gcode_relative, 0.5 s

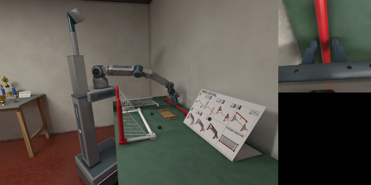R 605 -531 38, 29 -19 -94, -78 52 -34, 33. Base. Camera -549 -1131 492, 69 68 -24, 69 -72 -4

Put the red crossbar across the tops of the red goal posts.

G91 G1 X4.5 Y-2.9 Z-14.5
